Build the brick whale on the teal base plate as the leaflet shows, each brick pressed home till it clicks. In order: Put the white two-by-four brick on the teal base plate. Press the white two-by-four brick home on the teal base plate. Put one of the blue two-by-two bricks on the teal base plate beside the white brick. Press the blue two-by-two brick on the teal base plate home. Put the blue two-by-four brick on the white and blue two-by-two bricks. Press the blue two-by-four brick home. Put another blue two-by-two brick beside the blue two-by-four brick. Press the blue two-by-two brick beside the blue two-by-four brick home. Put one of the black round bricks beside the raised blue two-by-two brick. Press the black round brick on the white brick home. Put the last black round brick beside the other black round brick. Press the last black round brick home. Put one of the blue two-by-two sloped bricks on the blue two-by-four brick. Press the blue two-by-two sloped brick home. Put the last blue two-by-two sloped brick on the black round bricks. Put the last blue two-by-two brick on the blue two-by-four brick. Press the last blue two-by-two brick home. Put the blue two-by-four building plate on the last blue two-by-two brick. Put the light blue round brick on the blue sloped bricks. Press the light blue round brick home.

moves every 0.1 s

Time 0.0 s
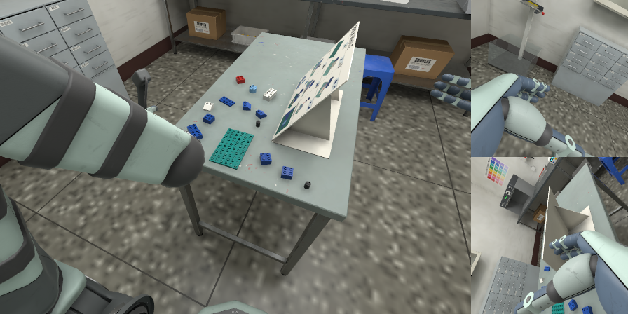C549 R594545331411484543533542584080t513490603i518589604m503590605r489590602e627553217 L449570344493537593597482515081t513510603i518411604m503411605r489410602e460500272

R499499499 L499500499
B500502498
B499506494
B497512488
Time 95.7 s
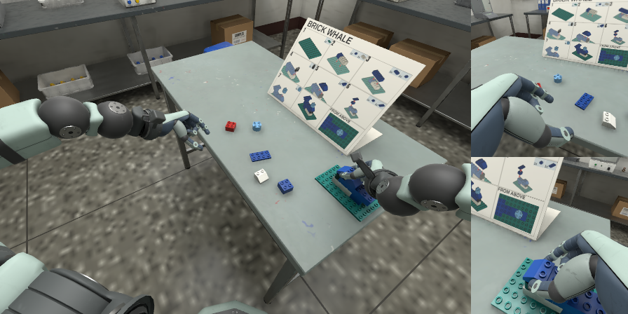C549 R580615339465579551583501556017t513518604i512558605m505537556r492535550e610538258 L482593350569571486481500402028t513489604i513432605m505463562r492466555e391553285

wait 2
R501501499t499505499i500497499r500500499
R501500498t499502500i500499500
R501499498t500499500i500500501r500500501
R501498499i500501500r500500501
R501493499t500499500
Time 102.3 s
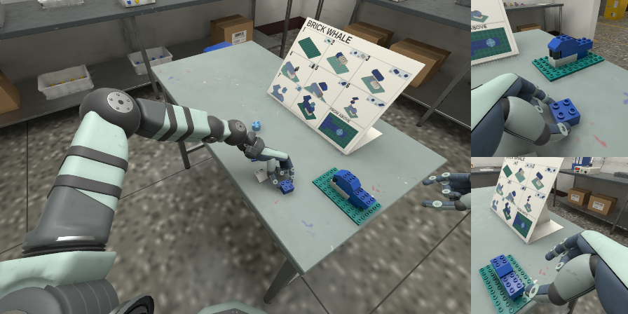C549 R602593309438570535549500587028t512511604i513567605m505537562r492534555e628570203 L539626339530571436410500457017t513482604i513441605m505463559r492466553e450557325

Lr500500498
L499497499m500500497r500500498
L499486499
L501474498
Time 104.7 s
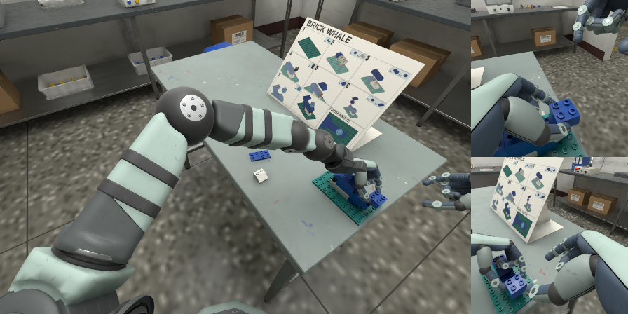C549 R602593309438570535549500587028t512511604i513567605m505537562r492534555e628570203 L588613321541570442418500442017t513482604i513441605m505463556r492465550e483552318

L499505498
L499504500
L499504500
hold
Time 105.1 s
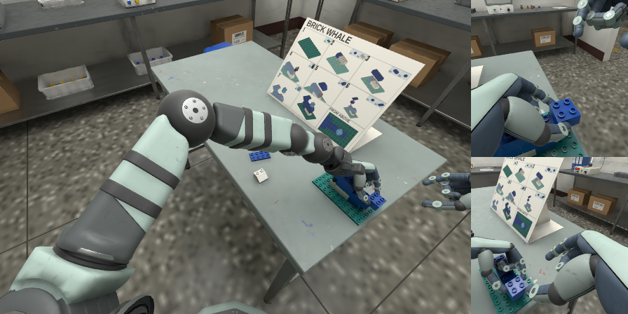C549 R602593310438570535549500587028t512511604i513567605m505537562r492534555e628570203 L588614321542570442418500442017t514482604i513441605m505463556r492465550e484553319

L499503499
hold
hold
L499500499t500496500i500503500
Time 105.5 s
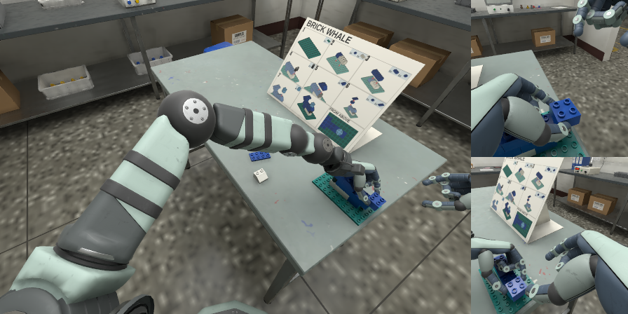C549 R602593310438570535549500587028t512511604i513567605m505537562r492534555e628570203 L588615321542570442418500442017t514482604i513441605m505463556r492465550e484553319

L499499499t500499500i500501500
L499499499t500501500i500499500
L499498499
L499493499t500501500i500499500
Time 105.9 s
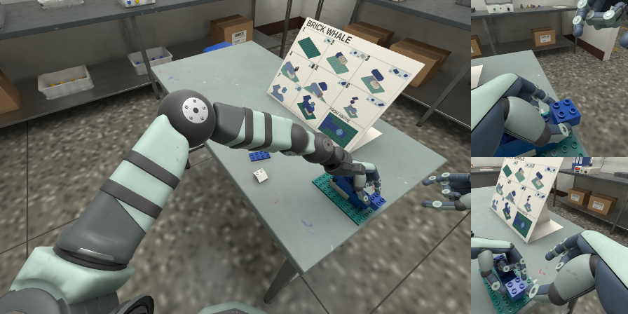C549 R602594309438570535549500587028t512511604i513567605m505537562r492534555e628570203 L588615321541570442418500442019t514483604i513440605m505463556r492465550e483553318

L498489499t500501500i500499500
L496487498t500503500i500497500
L494489496t500505500i500494500m500500502r500501502e493495501
L489493492i500494500m500500504r500501503
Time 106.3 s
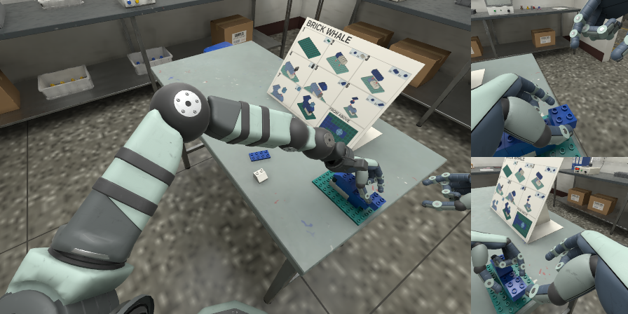C549 R602593309438570535549500587028t512511604i513567605m505537562r492534555e628570203 L587610320541570442418500442025t513487604i513436605m505463557r492466551e482550318

L485497490t499503500m500500505r500501504
L488500492m500500504
L493502495r500500502
L496505497
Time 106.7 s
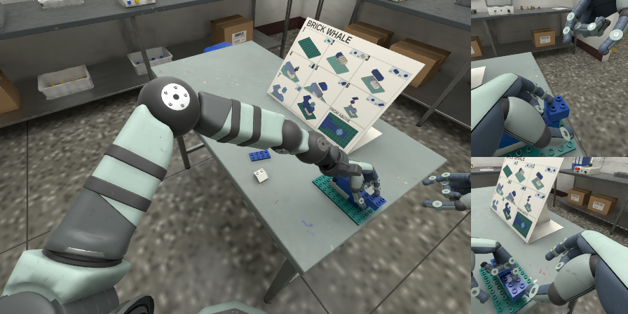C549 R602593309438570535549500587028t512511604i513567605m505537562r492534555e628570203 L583610317542570442418500442028t513489604i513433605m505463562r492466555e478548319

L497507498m500500501r500500501
L497508498
L497509499
Li498500500
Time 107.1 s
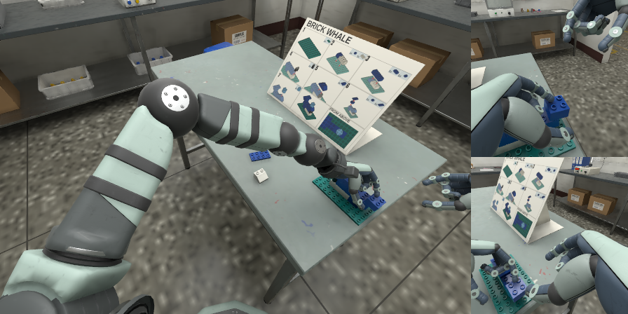C549 R602593310438570535549500587028t512511604i513567605m505537562r492534555e628570204 L583611318543569442419502442028t513489604i515432605m505463562r492466555e478549320

hold
hold
hold
Li497500500
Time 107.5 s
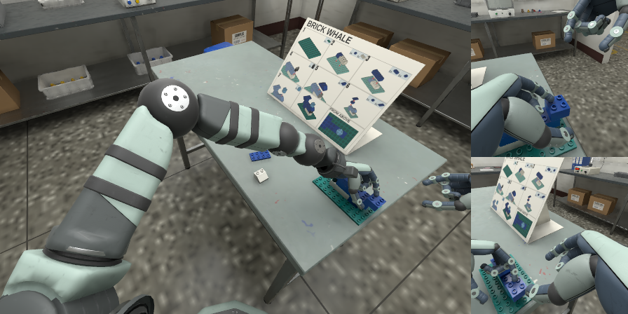C549 R602593310438570535549500587028t512511604i513567605m505537562r492534555e628570204 L583611318543569442419502442028t513489604i515433605m505463562r492466555e478549320

L498508498i496500500
L497509499
L496509500i496501500
hold
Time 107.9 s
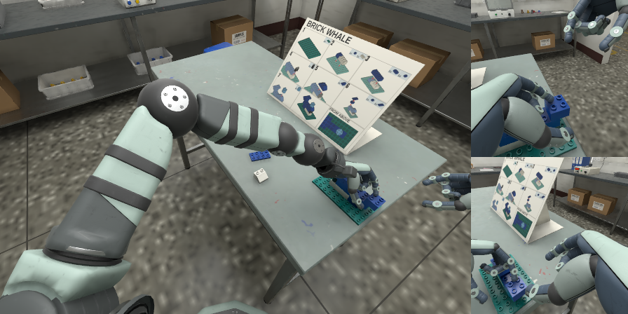C549 R602593310438570535549500587028t512511604i513567605m505537562r492534555e628570204 L583611318543569442418503442028t513489604i514432605m505463562r492466555e477549320

Li495501500
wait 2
Ri500501500
Rt500495501i500506501 Li495502500
Rt500488501i500514501
Rt500482500i500516500 L497510500
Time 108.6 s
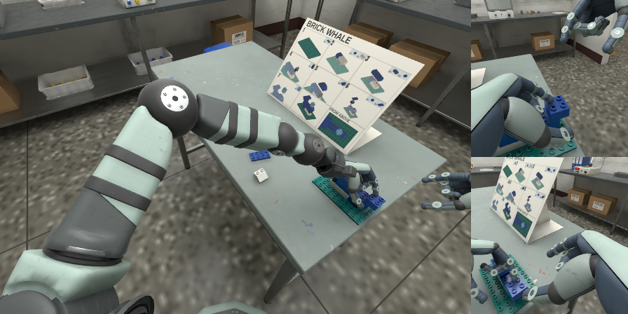C549 R602593310438570535549500587041t512503605i512578606m505537562r492534555e628569204 L583611318543569442418503442028t513489604i513433606m505463562r492466555e477550321

Rt500483498i500515498
Li495501499
hold
hold
Li495501499
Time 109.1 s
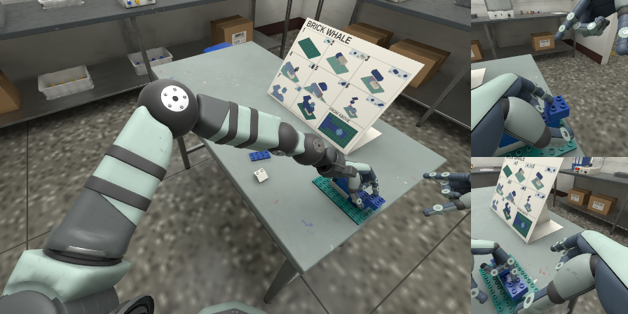C549 R602593310438570535549500587059t512490603i512587604m505537562r492534555e628569204 L583611318543569442418503443028t513489604i513433606m505463562r492466555e477550321

R494501504500499499500t501503501i500497501 L497506500
R484504512500496497500t500506501i500493500 L499499499
R471507522499493496500t500509500i500490496e502470525 L494490501499497503500
R459510531499489495500t500510495i500490490e500460540 L482482504499493502500
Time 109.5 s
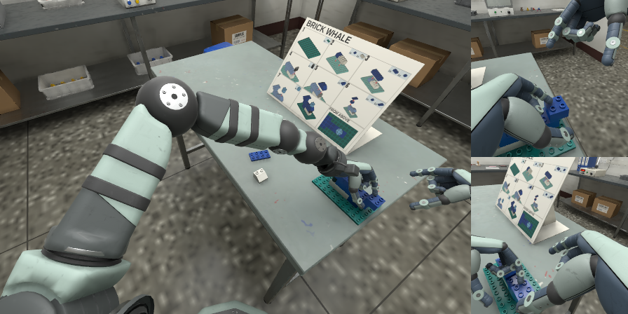C549 R596595314439573531545499589049t512495604i512579605m505537562r492534555e628562209 L582609318542570442419501441028t513489604i511433605m505463562r492466555e476547320

R451512536499487494500t500511489i500491487e495458554 L466478509500490501500i500501500
R449511537500487493500t500511487i500492490 L450484513500489500500i501500500
R449512537500487493500t500507492i500497495 L441489516500488500500
R451513538499487493500t500504496i500497499 L438492517500488500500i501500500
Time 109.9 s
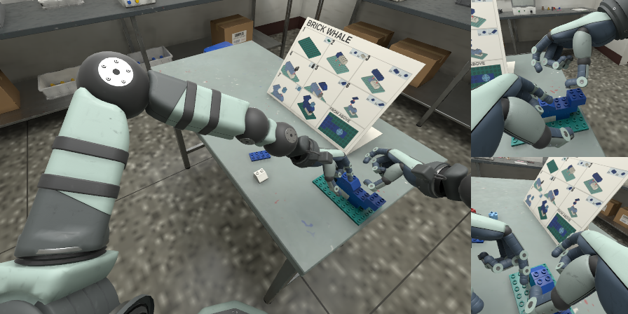C549 R576601329441579519526497596031t513509592i513568591m505537562r492534555e624546233 L564603323551570450429500429028t513489604i512433605m505463562r492466555e458538319

R451513537499487493500t500500499 L439492517500488501500i501500500
R451512537500488493500t500505500i501493499m500500499r500500499 L439492517500488501500e442496489
R450512537500488493500t500501499i500499500m500500501r500500501 L439491517500488500500
R450513537500487493500t500502499i500497499m500500501r499500500 L439492517500488500500
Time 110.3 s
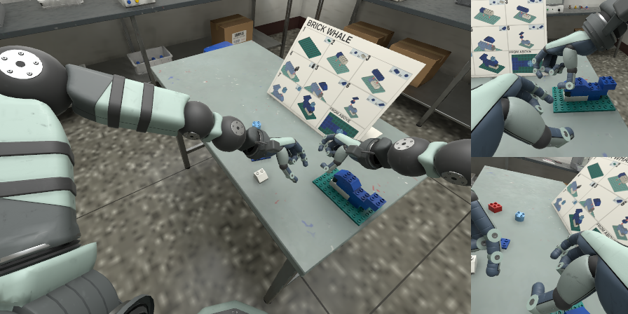C549 R556607345447585507508497600025t513512591i513564591m505537562r492534555e611541258 L539599331559570460443500418028t513489604i513433605m505463562r492466555e433536314

R450513537500487493500t500500499i499503500r500500501e457507553 L440492517500488500500
R451513537499487493500e453511549 L440492517500488500500
R453515535499487493500 L441492517500488501500
R456519531500488494500i500501500 L441493517500488501500
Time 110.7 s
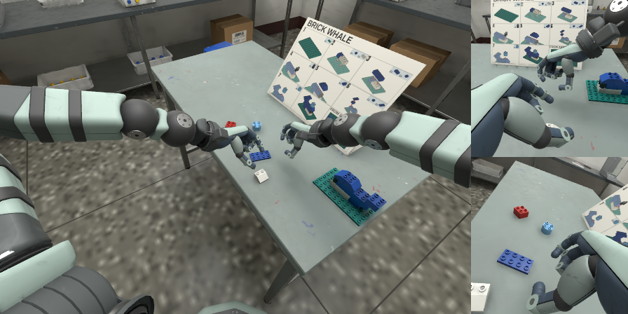C549 R536613360456590496488499599026t513512590i513566591m505537563r492534556e592544278 L513596339565570471459500409028t513489604i513433605m505463562r492466555e410539302

R466523523500490495500 L441492517500487501500
R481525511500493496500 L442492517501488501500e459536469
R494521502501496498500 L449492515501489501500e466544475
R500511498 L461494512500491500500e478539483
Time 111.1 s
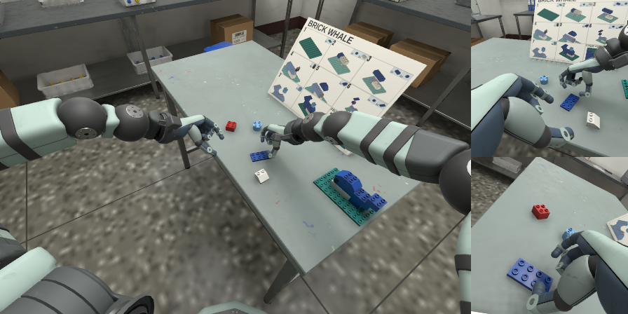C549 R526622366462592490477500597027t513512590i513567591m505537563r492534556e580552287 L492594346569570482474500403028t513489604i513433605m505463562r492466555e393554289

L475496508500494501500e488524490
R501499499500500500500 L489498503e497508497
hold
R501499499
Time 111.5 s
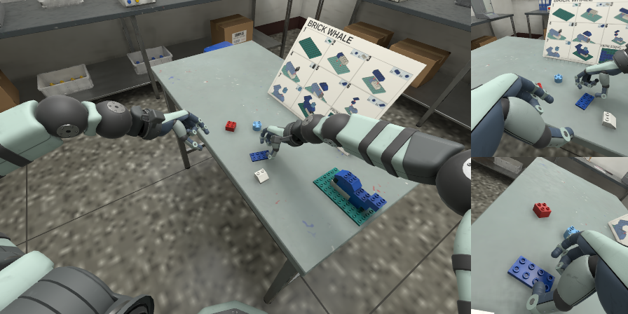C549 R526624366462592491476500597027t513512590i513567591m505537563r492534556e580552287 L482593349569571487481500402028t513489604i513433605m505463562r492466555e390561286

hold
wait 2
R502499498 L502499498
hold
hold
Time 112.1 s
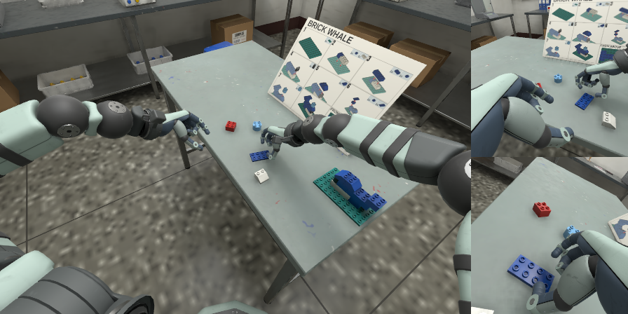C549 R527624366462592491476500597027t513512590i513567591m505537563r492534556e580552287 L483593349569571487481500402028t513489604i513433605m505463562r492466555e390560286

L501499498
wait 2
R498505499
R495512499
R494516498
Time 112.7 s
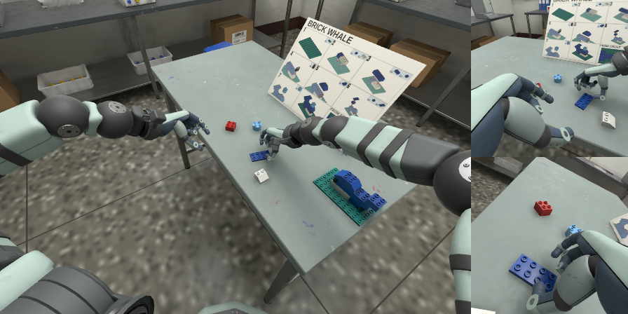C549 R525626366462592491476500597027t513512590i513567591m505537563r492534556e579554287 L483592349569571487481500402028t513489604i513433605m505463562r492466555e390560286

R494515497
R496511498
R498507498
hold
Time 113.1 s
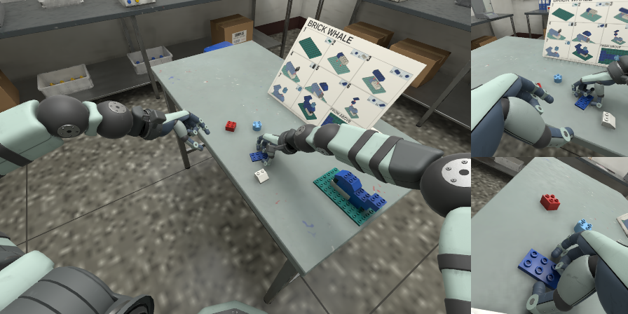C549 R524631366462592491476500597027t513512590i513567591m505537563r492534556e578557288 L483593349569571487481500402028t513489604i513433605m505463562r492466555e390560286

R500500498
Rt500499500r500500499
hold
Rt501500500i500499500
Rt501504500i501496500
Ri500495500
Rt500504500i500495500
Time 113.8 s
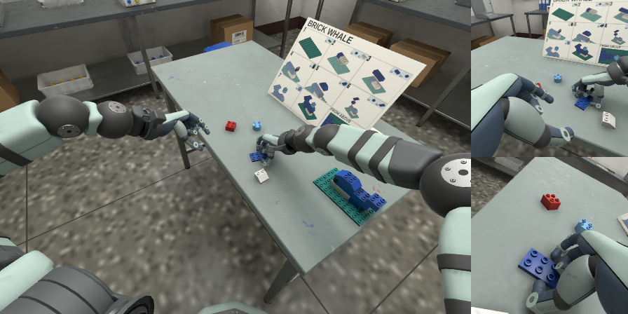C549 R523632366462592491476500597023t514515590i514564591m505537563r492534555e578557289 L483593349569571487481500402028t513489604i513433605m505463562r492466555e390560286

Ri500495500
Rt500502500i501495500r500500501
Ri500495500
Rt500498500i500500501
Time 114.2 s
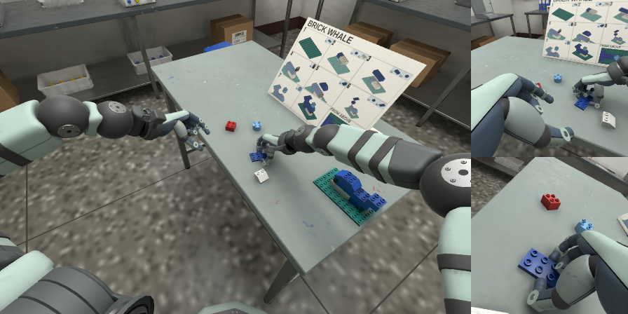C549 R523632366462592491476500597018t514517590i514558591m505537563r492534555e578557289 L483593349569571487481500402028t513489604i513433605m505463562r492466555e390560286

Rt500501499i500499499m500500499r500500499
Rt500503499i501497498m500500497r500500497
hold
Rt500503500i501496499m500500497r500500498
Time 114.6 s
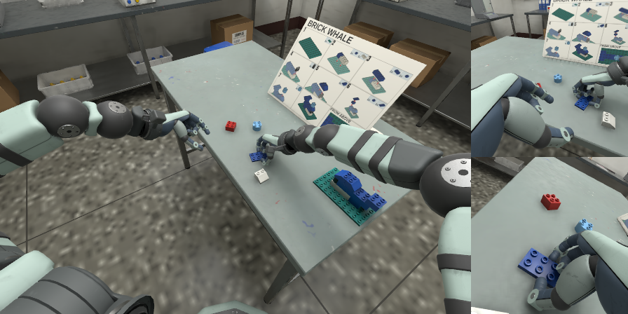C549 R523632366462592491476500597017t514518590i515558591m505537560r492534553e578557289 L483593349569571487481500402028t513489604i513433605m505463562r492466555e390560286

Ri500496500m500500497r500500498
Rt500501500i500497500r500500498
Rm500500498r500501498
hold
R500489499500499500500
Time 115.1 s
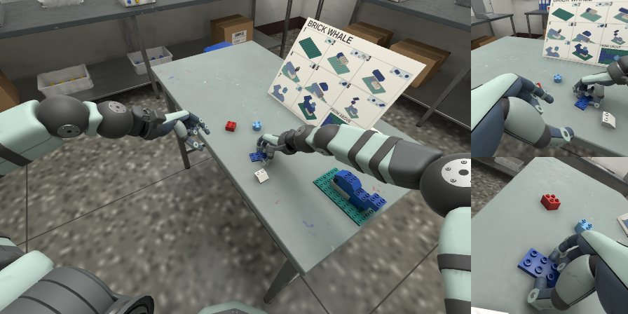C549 R523631366462592491476500597016t514518591i514558591m505537557r492535550e578557289 L483593349569571487481500402028t513489604i513433605m505463562r492466555e390560286

R502476498
R513469490500497500500
R527471480500496500500
R540476472500495500500
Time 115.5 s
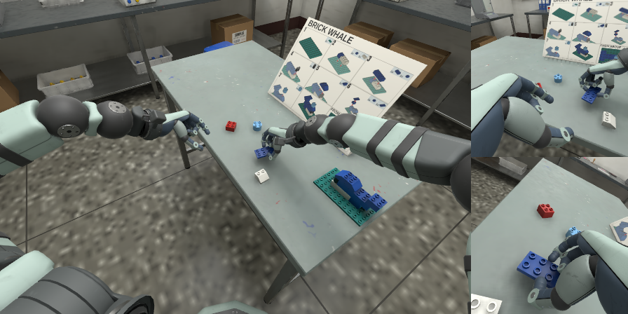C549 R527622363462592489473500596016t514518591i514558592m505537557r492535550e584548284 L483593349569571486481500402028t513489604i513433605m505463562r492466555e391560286

R547482467500494500500e541485472
R549485465500494500500
R550486465500494500500
R549486465500493500500t500503499i501496499
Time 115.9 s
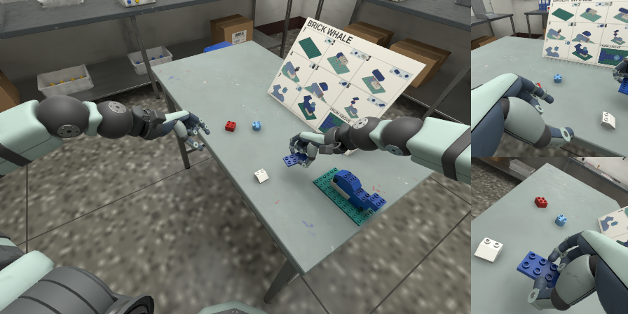C549 R549614348464592486465500594016t514518591i514558592m505537557r492535550e601542271 L483592349569571486481500402028t513489604i513433605m505463562r492466555e390560286

R549486465499493500500i501495499
R550486465499494500500t500504499m500500499r500500499
R550486465500494500500m500501498r500501499
R550487465500494500500t500504498r500501498
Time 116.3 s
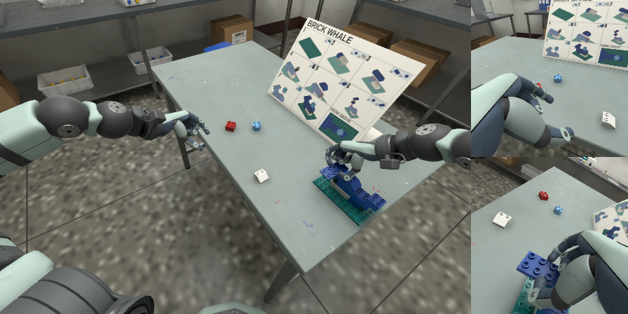C549 R569609334465592483456500590016t514519591i515558592m505537556r492535550e612538255 L483593349569571486481500402028t513489604i513433605m505463562r492466555e390560286

R549487465499494500500
R546492468499494500500
R540498472500494500500e511504478
R526510481500495500500
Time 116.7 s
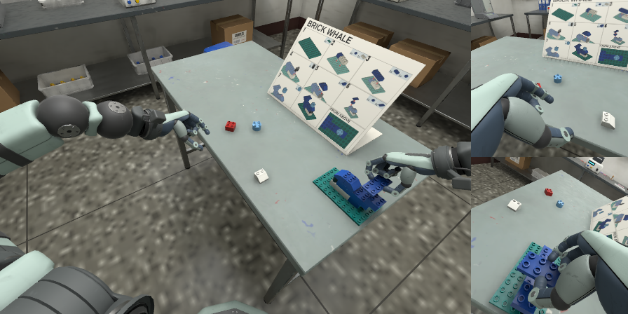C549 R588605321466592480449500586016t514519591i515558593m505538555r492536548e618538242 L483592349569571487481500402028t513489604i513433605m505463562r492466555e390560287

R511519492
R502517498499498500500
hold
hold
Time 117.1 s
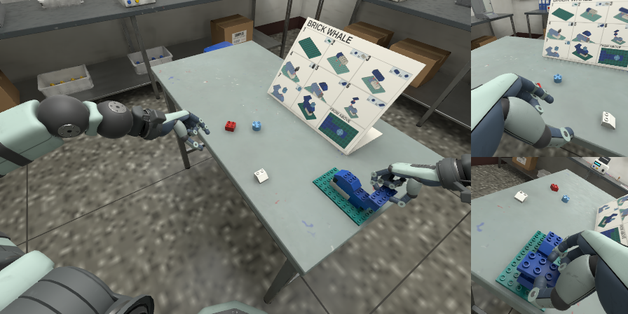C549 R591611319466592478446500584016t514519591i515558593m505538555r492536548e619541242 L483593349569571486481500402028t513489604i513433605m505463562r492466555e390560286

R499499499
hold
R498503498498500505500
R496506495495500512500
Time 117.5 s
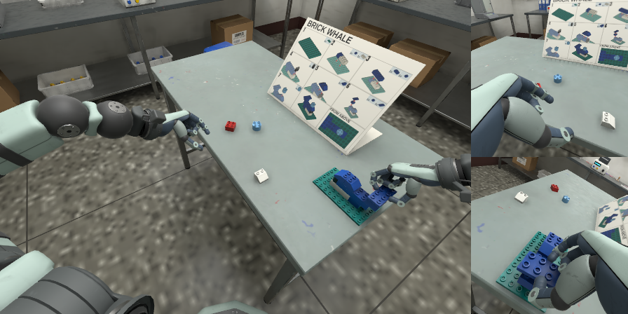C549 R591612319464591477446500584016t514519591i515558593m505538555r492536548e620541243 L483592349569571487481500402028t513489604i513433605m505463562r492466555e390560287

R497507495495500511500
R499504497498500506500
R499503499
R499504499
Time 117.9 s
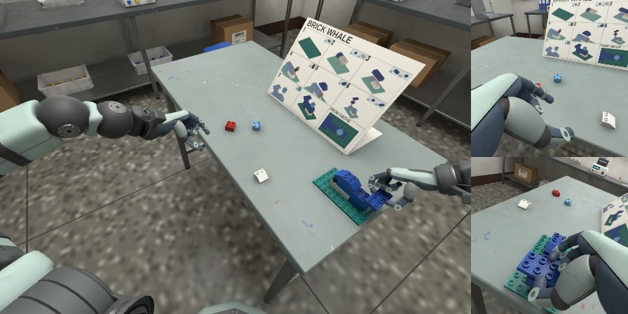C549 R590614317455585473446498584016t515519591i515558593m505538555r492536548e621546243 L483592349569571487481500402028t513489604i513433605m505463562r492466555e390560287

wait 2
R500501499t499502499m500500499
R500500499t500501499i500498499
R500499499t500499500i500501500m500500501
R500498499m500500501
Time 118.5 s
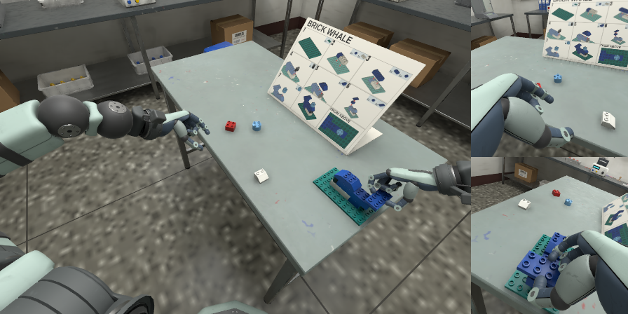C549 R590614317455585473446498584016t515519590i515558592m505538554r492536548e621546244 L483593349569571486481500402028t513489604i513433605m505463562r492466555e390560287

R499495499t500499500i500501500
R499493498t499497500i499504500m500499502r500499502
R501492496t499494500i499507499m500499504r500499504
R503492494t497493500i499508499m500500505r500498505
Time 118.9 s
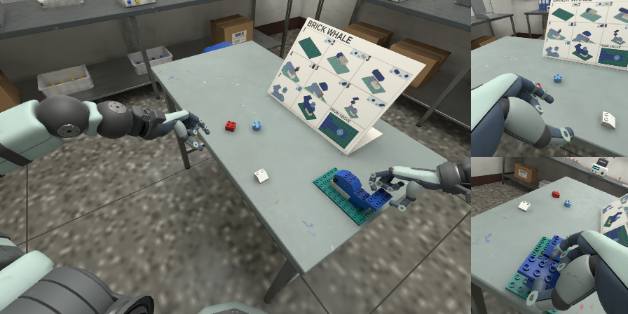C549 R590612317455585473446498584021t514516591i514562592m505537557r492535550e621545242 L483592349569571487481500402028t513489604i513433605m505463562r492466555e390560287

R505495489t499496500i499505499m500500505r500499504
R506498485r500500503
R505500486r500500502
R503500492
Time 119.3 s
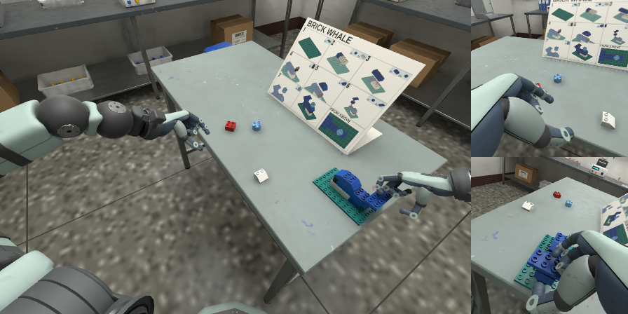C549 R592611312455585473446498584028t513511591i513567591m505537562r492534555e622544238 L483592349569571487481500402028t513489604i513433605m505463562r492466555e390560287

R501500496
hold
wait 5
R500500500
hold
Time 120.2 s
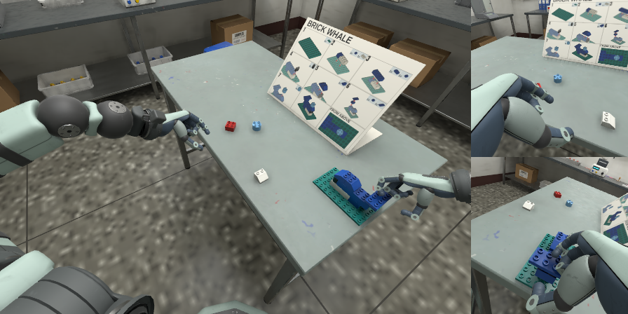C549 R592611312455585473446498584028t513511591i513567591m505537562r492534555e622544238 L483592349569571487481500402028t513489604i513433605m505463562r492466555e390560287

hold
hold
R500505498
R500510498
R500512498
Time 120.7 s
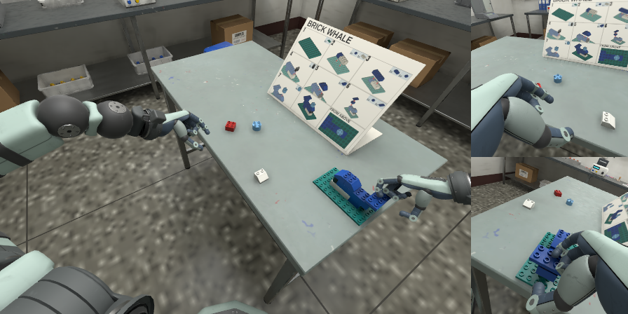C549 R592613312455585473446498584028t513511591i513567591m505537562r492534555e623545238 L483592349569571487481500402028t513489604i513433605m505463562r492466555e390560287

R501510498
R501511496r500500501
R501512496
Ri499501502
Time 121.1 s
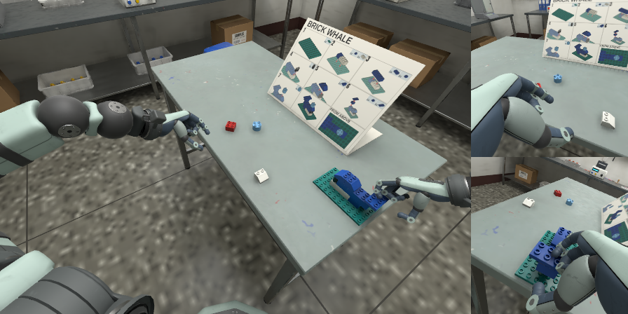C549 R593614312455586475446496584028t513511591i514567590m505537562r492534555e623546238 L483593349569571487481500402028t513489604i513433605m505463562r492466555e390560287

R500510496
R500510496i498501503
hold
Ri497501503
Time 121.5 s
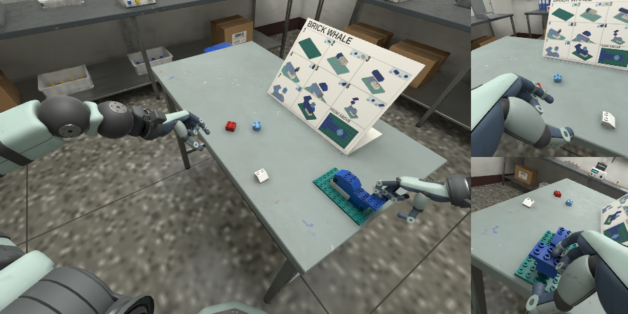C549 R593615312455586476446495584028t513511591i514567590m505537562r492534556e624546239 L483593350569571487481500402028t513489604i513433605m505463562r492466555e391560287

Ri497501503
R500508496 L502500501t500502500i500498500
R499500497i497501503 L507503510500499500500t500505500i500495500
R499491498497502500500i497501503 L514507520500497500500
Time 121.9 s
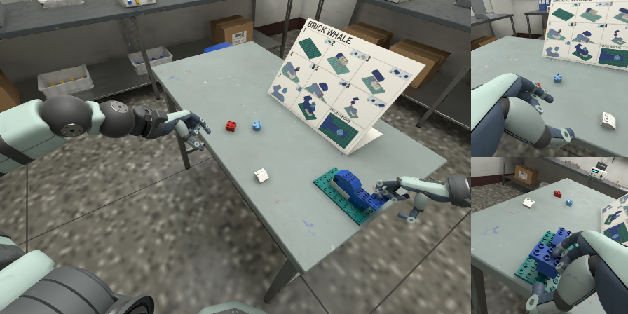C549 R593614312455586475446496584028t513511591i513567592m505537562r492534556e624546238 L484593351569571487482500402031t512491604i513431605m505463562r492466555e392558289

R500482499497508501500i497501502 L521512532500495500500
R501475499498515503500i499500499 L525515539500493500500
R501477498499521505500i500499498 L527516542500493500500
R502483497499525507500 L529516543501493499500
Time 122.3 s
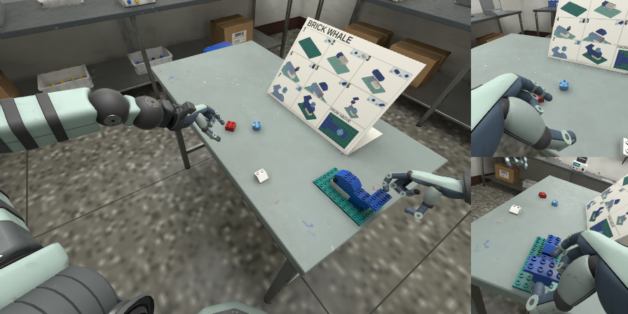C549 R593606312447583482463496593028t513511591i513568593m505537562r492534556e625545229 L493599366570571492489499401035t512494604i513428605m505463562r492466555e404547301

R502486498499527507500e509519466 L529517544501492499500
R502486498499527507500i500500499 L529518545500492500500
R501486498499527507500 L529517545500493500500
R500486498499527507500 L528517544501493500500
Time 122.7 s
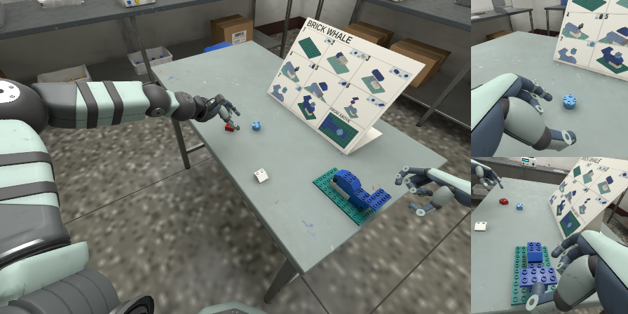C549 R593600312436577504502496600028t513511591i513567591m505537562r492534556e627553215 L506607386570571499499500400035t512494604i513428605m505463562r492466555e423546315

R500486498499527506500e503523479 L526520540501493500500
R500487498499526506500e502523486 L524524534500493500500
R500490498499521505500e501515492 L517525520500495500500
R500492499500514503500 L510523507
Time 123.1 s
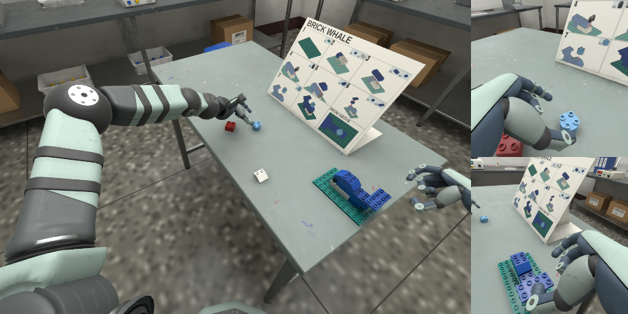C549 R593595312436572527538499592028t513511591i513567591m505537562r492534556e628563207 L516617399570571505507499400035t512494604i513428605m505463562r492466555e440554323

R499495499500507502500 L503513501501498499500
hold
hold
hold
